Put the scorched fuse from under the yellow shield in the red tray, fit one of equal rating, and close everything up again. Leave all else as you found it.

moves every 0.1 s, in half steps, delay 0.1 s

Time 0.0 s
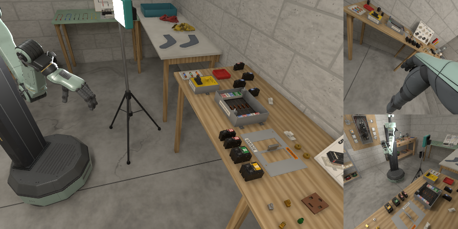C540 R402640435500600500599500489115t519487648i527625649m505626650r484626645e331651466

hold
B502500497
B506500491
B513500482
B519500472
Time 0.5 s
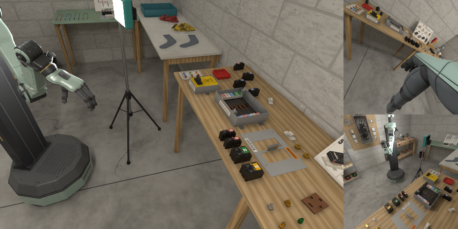C540 R402640432500600500599500487115t519487648i527625649m505626650r484626645e331651466

R503502496 B525499464
B530499456
B535498451
B539498445
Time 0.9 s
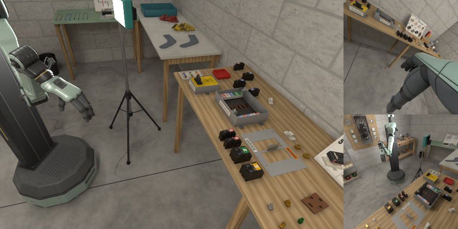C540 R405640415500600500597500476115t519487648i527625649m505626650r484626645e337651458

B542498441
B544497438
R500500498 B545497435
R498500498 B545497436
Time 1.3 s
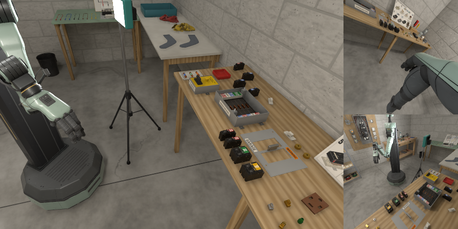C540 R404640387500600500591500458115t519487648i527625649m505626650r484626645e346651443

B544497438
B543497439
B541498443
B538498448
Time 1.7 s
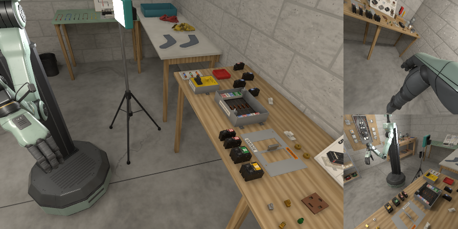C540 R398640360500600500581500441115t519487648i527625649m505626650r484626645e352651425

B534498452
B529498458
B523499468
R499498503 B518499477
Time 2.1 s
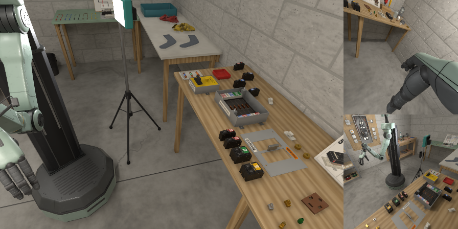C540 R392641342500600500573500431115t519487648i527625649m505626650r484626645e354651410

R502498504 B511499484
B505499492
B504499500
R499498503 B508499508
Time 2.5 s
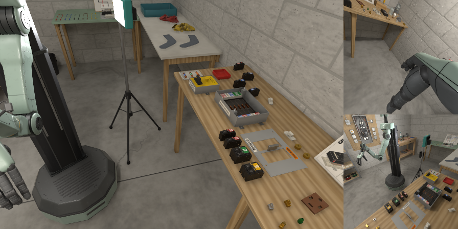C540 R389641335500600500569500428115t519487648i527625649m505626650r484626645e355651405

B515500518
B522500528
B528500537
R504502500 B534501545
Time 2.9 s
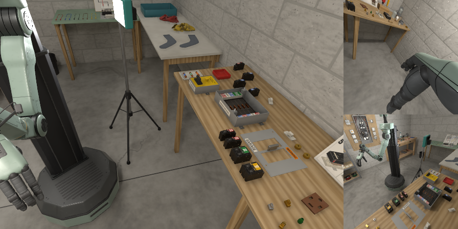C540 R402640333500600500573500432115t519487648i527625649m505626650r484626645e362651402

B540502552
B544502557
R504500500 B548503561
B551503565
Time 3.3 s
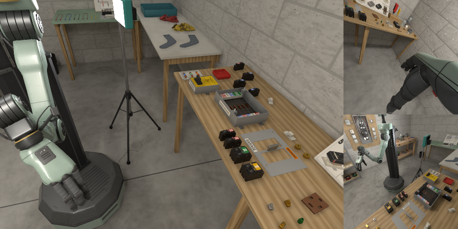C540 R435640334500600500582500443115t519487648i527625649m505626650r484626645e384651396

B553504567
B555504568
B556504568
B556504567
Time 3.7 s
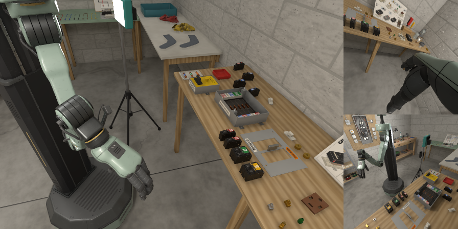C540 R479640342500600500592500461115t519487648i527625649m505626650r484626645e415651393

B554504565
B552504562
B549504558
B545503552
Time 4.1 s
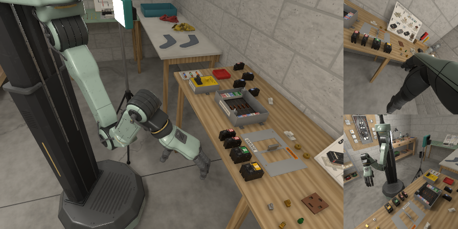C540 R520640358500600500598500480115t519487648i527625649m505626650r484626645e448651395

B541503546
B535502541
B530502534
R496498499 B524502526
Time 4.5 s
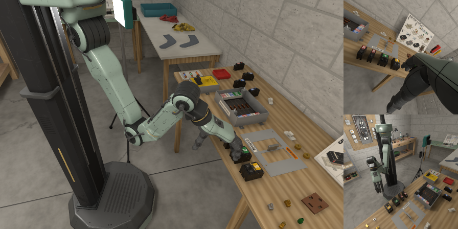C540 R547641375500600500600500494115t519487648i527625649m505626650r484626645e472651402

B517501519
B510501510
R495498497
hold
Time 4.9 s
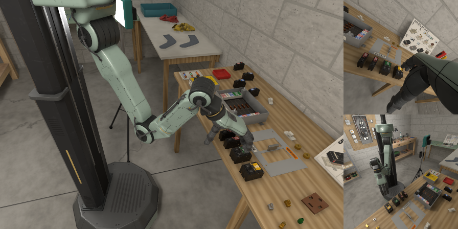C540 R556641381500600500600500499115t519487648i527625649m505626650r484626645e482651405

hold
hold
hold
hold
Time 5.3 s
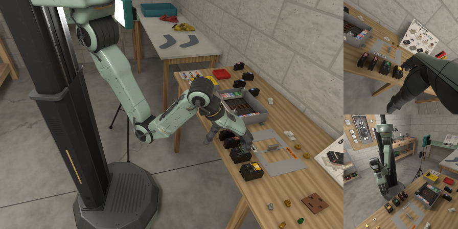C540 R556640381500600500600500499115t519487648i527625649m505626650r484626645e481651405

hold
R499500504 B500500500
R498500524497498495500t500503501i500496501m500496500r500496500
R496502551496498491500t500507501i500493501m500493500r500493500
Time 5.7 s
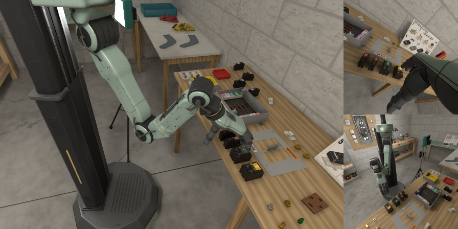C540 R556640382500600500600500500115t519487648i527625649m505626650r484626645e481651406

R495504579498496491500t500510501i500491500m500490500r500490500
R492502599500494494500t500511500i500491500m500490500r500490500
R493502608499494496500t500510500i500491500m500489500r500490500
R493504608501494496500t500510500i500490500m500489500r500490500
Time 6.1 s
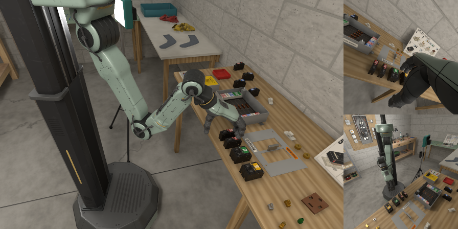C540 R555641400507600498600493503094t520500649i527613650m505613650r484614645e477655415

R493506608502494499500t500510500i500489500m500489500r500489500
R493504608502494499500t500511500i500489500m500490500r500489500
R495502609502494499500t500510500i500490500m500490500r500489500
R495504609502494499500t500510500i500490500m500490500r500490500
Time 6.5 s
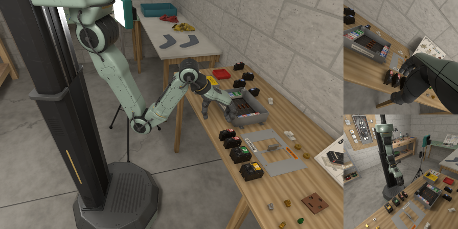C540 R553642424509600499599492507067t520513649i527599650m505599650r484599645e473659426

R495504609504492501500t500509500i500490500m500489500r500490500
R493504608503492503500t500509500i500489500m500489500r500490500
R493504608501494502500t500509500i500494500m500495500r500495500
R495504609501494502500t500504500i500495500m500495500r500495500
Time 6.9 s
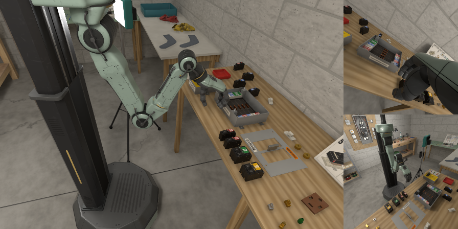C540 R552643448508600500599492512042t520524649i527585650m505586650r484586645e472660436

R495502609503494503500t500503500i500497500
R495502609503494505500t500503499i500497499m500499499r500497500
R495502609500492506500t501514497i500492498m500496499
R495504609500492506500t500502500i501500500m500499500
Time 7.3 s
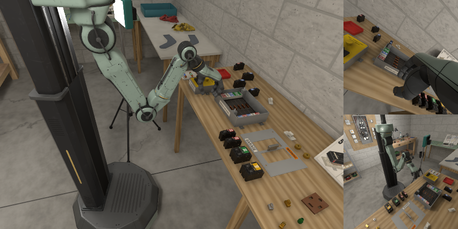C540 R551643472504600501599495516033t520530648i527581650m505583649r484583645e473659446

R495504609499494504500t500505499i500497500m500498500
R495502609499494504500t499495501i500504501m500501501
R495502609499494504500
R495504609501494502500
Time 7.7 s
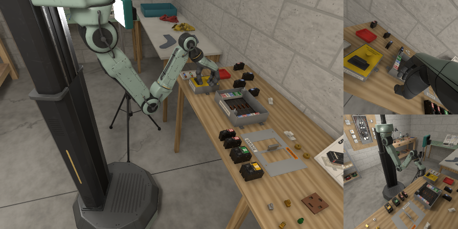C540 R550644496500600499598500521028t520533648i527580650m505581650r484582645e476655457

R495504609502494501500
R494502606502494499500
R494502604502494499500
R494502596502494499500
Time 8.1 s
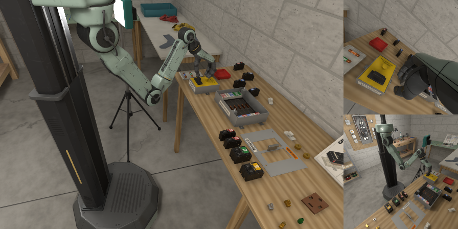C540 R548645520500600499597500525031t519531648i527582650m505582650r484582645e477651469

R496500574501496498500
R499500549
R499500525502498501500
hold
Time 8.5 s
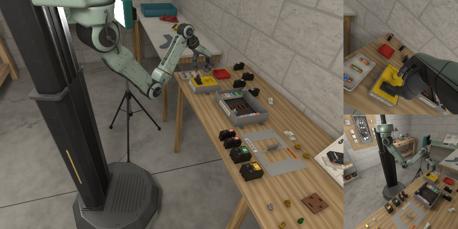C540 R548645535500600499596500527031t519531648i527582650m505582650r484582645e477647477

hold
hold
hold
hold
hold
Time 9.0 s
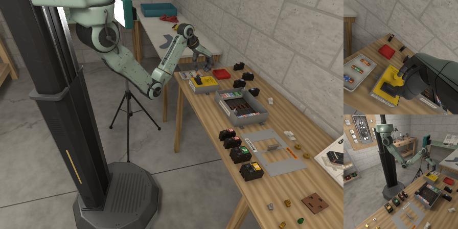C540 R548645535500600500596500528031t519531648i527582650m505582650r484582645e477647477

R497516495
R496532491
R494544490
R496548493
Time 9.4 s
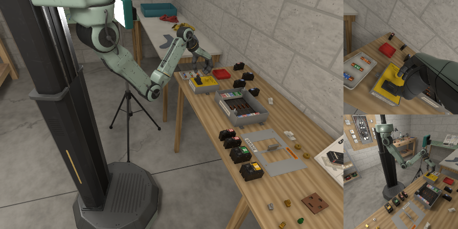C540 R547650534500600500596500528031t519531648i527582650m505582650r484582645e476649475

R497542497
R500532500
R500524500
R500518500
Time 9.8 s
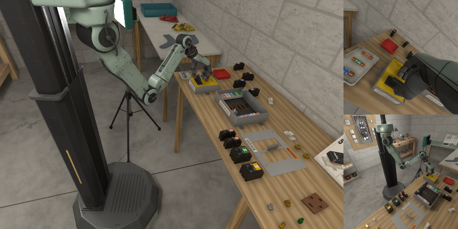C540 R547658533500600500596500528031t519531648i527582650m505582650r484582645e472652471

hold
R500504500
hold
hold
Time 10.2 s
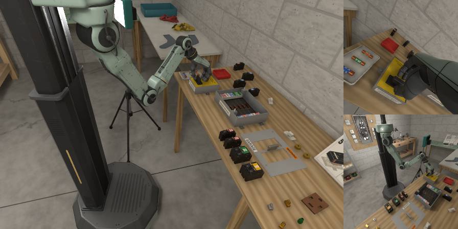C540 R547660533500600500596500528031t519531648i527582650m505582650r484582645e471653470

Rt500501500i500498500m500498500r500498500
Rt500504500i500495500m500494500r500495500
Rr500495500
Rt500504500i500495500m500494499r500495500
Rt500503500i500495500m500494499r500495500
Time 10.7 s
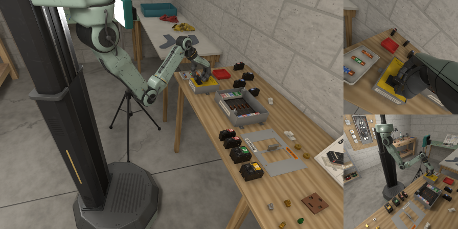C540 R547660533500600500596500528023t519535648i527577650m505576650r484577645e471653470

Rt500503500i500495500m500495500r500495500
Rt500503500i500495500m500496500r500495500
Rt500503500i500495500m500499500r500495500
Rt500504500i500495500m500501500r500495500
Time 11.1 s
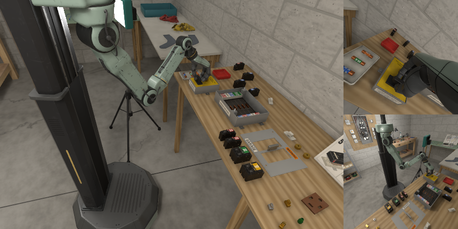C540 R547660533500600500596500528014t520538648i527571650m505571650r484571646e471653470

R498500499500498500500i500499500m500501500r500495500
Rt500501500i500497499m500499500r500496500
Rt501515495i499489496m500494498r500497500
Rt503530488i499479492m500490496
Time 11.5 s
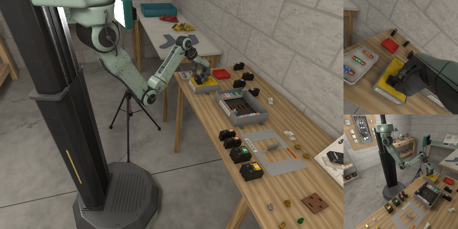C540 R547660533500600500596500529010t520541648i527570650m505571650r484565646e471653470

Rt505539481i499473488m501488494
R501498498
R501488498t505539481i499473487m501487494r500499500
R501474498
R499452496501502496500
R497440489502504492500
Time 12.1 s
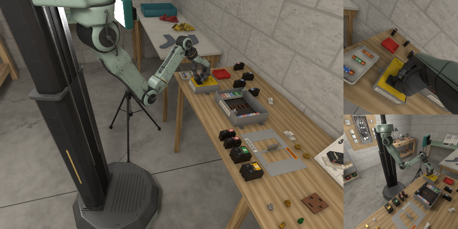C540 R547659533500600500596500529007t520543648i529569650m506570650r484564646e471653471

R497466472503506482500
R497492458504508472500
R495508449505510466500t509538481i496475488m500485493
R494512445506512464500
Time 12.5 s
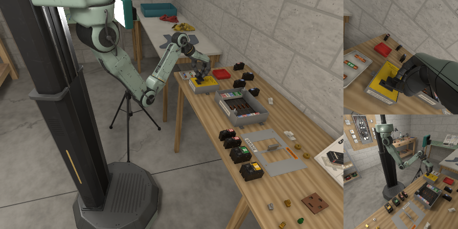C540 R547651528513599502596487524007t516543647i530568650m506572650r484563646e468655468

R494514446506512464500
R495516449505512466500
R497518449505512466500t512538481i501473488
R498518448506512464500
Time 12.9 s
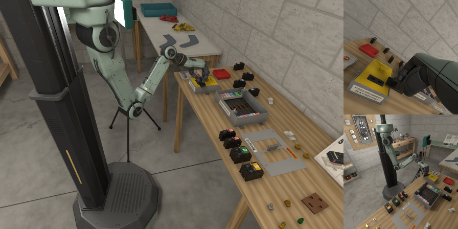C540 R547653516539592504591461515007t515543647i525569650m504571650r484563646e452663453

R496520447506510464500
R497524451505510466500
R497542464503508474500
R498558477503506482500
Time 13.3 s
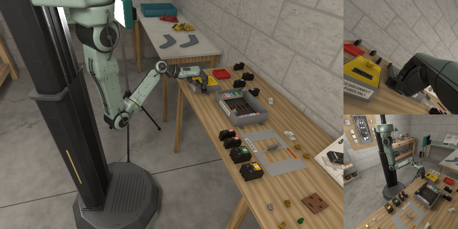C540 R547657505562578503578438506007t517544647i525570650m504570650r484563646e438666437

R499560487
R501550496
R500536500
R500526500
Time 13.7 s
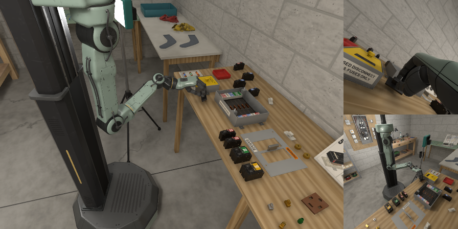C540 R548668502568573503573432503007t517544647i525570650m504570650r484563646e433666430

hold
R502512499
R502510499
hold
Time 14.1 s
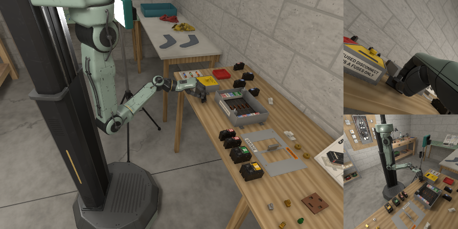C540 R547671502569572503572431503007t518543647i525570650m504569649r484563646e433665430

R502500501500500500500
hold
hold
hold
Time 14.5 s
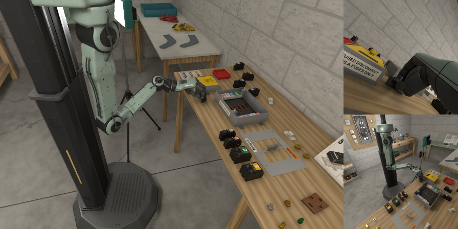C540 R547670502569572503572430503007t518543648i525570650m504569649r484563646e432666429

R500500500500500500500
hold
Ri501471487m502488495
hold
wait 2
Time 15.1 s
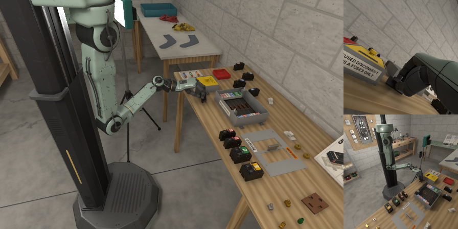C540 R547670502570572503572430503007t518543648i526570650m505569649r484563646e432666429

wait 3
Rt505522492i500483494m500493497
Rt500502500i500498500m500499500
Rt500499500i500501500m500501500r500501500
R500500500500500500500
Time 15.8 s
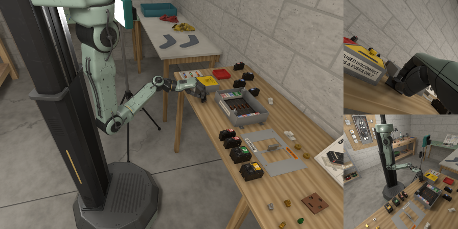C540 R547670502570572503572430503009t518542648i526570651m505569649r484563646e432666429

Rt500501499i500501500m500501500r500502500
Rt500500499i500501500m500501500r500502500
R500500500t501497499i500504499m500505499r500505500
Rt501493500i500508499m500509500r500510500
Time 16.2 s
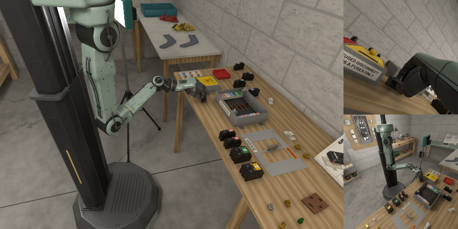C540 R547670502570572503572430503013t518539648i526572651m505571650r484566646e432666429

Rt501490501i501510500m500511501r500514500
Rt501493501i501507500m500507501r500511500
Rr500508500
hold
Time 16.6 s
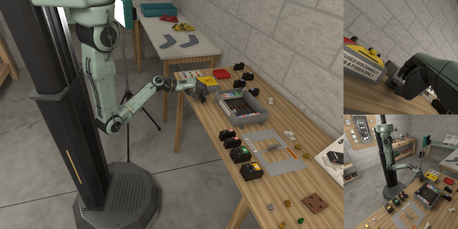C540 R547670502570572503572430503033t519530648i527582650m505582650r484580645e432666429

R494496498499500502500
R484488498499500504500
R479478501498500506500t500501500
R479464507498498506500
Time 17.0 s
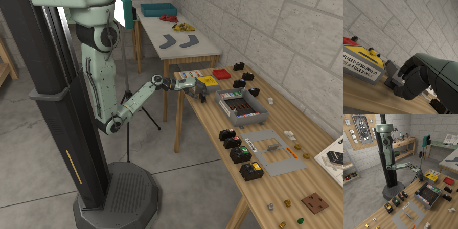C540 R545669502568573503573432503034t519529648i527582650m505582650r484583646e432665429

R493448519499496512500
R513436537496494522500
R526438549494492529500
R533454555495490532500
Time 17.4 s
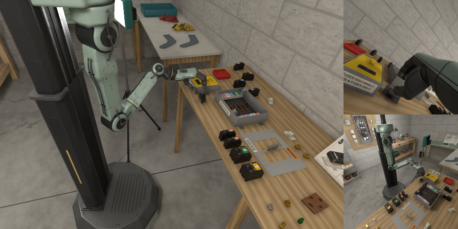C540 R545657508559581503581441507033t519530648i527582650m505583650r484583646e437666435

R535470555495490534500
R533482553495490534500
R533490555495488534500
R535496555495488532500
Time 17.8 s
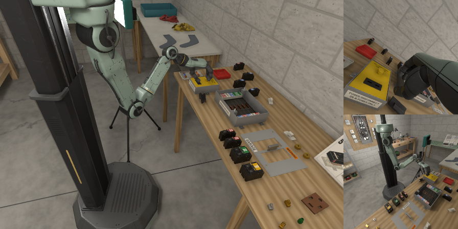C540 R551652520536593504592464516033t519530648i527583650m505583650r484583646e455662455

R535498555495490532500
R535498555495490534500
R531502552496490530500
R528514543495492526500
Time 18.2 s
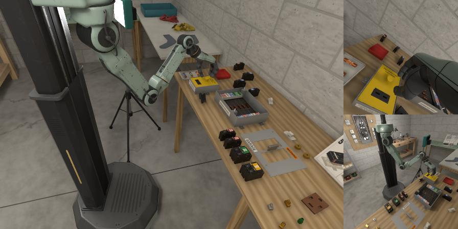C540 R558652532511599501596489525033t519530648i527583650m505583650r484583646e473653470

R519528530497494518500
R508540515
R501544502502500501500
R498538499
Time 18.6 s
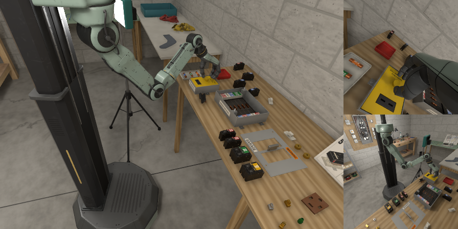C540 R560659537500600499596500528033t519530648i527583650m505583650r484583646e480647475

R498524499
R498512499
hold
hold
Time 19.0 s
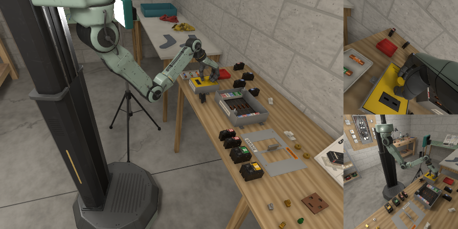C540 R560664537500600500596500528033t519530648i527583650m505583650r484583646e478649473

Rt500501500i500498500m500498500r500498500
Rt500504500i500495500m500495500r500495500
Rt500504500m500495500r500495500
Rt500504500i500495500m500494500r500495500
Rt500504500i500495500m500494500r500495500
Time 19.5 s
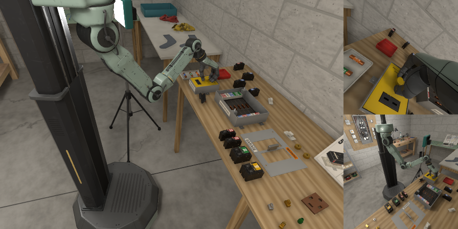C540 R560664537500600500596500528025t520534648i527578650m505578650r484578646e478649473

Ri500495500m500494500r500495500
Rt500501500i501500500m500494500r500495500
Rt500499500i500500499m500494499r500495500
Rt500506499i500494499m500498499r500495500
